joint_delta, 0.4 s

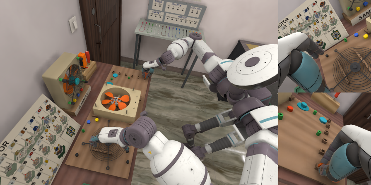R joints 147 97 -109 141 50 -78 72, 554 -449 868, 8 -3 -100, 90 -42 8, 0, tips 22 45 153, 24 69 155, 9 54 83. L joints 132 45 -79 94 77 -73 30, 863 164 1017, 0 0 -100, -94 34 0, 119, tips 22 14 152, 30 -130 154, 6 -130 154. Torso joints 271. Base. Camera 860 443 1697, -20 -64 -74, -98 17 11

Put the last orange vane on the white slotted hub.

R508474526492531478501500t500507498i501490497m500501496 L499500500498500501499500
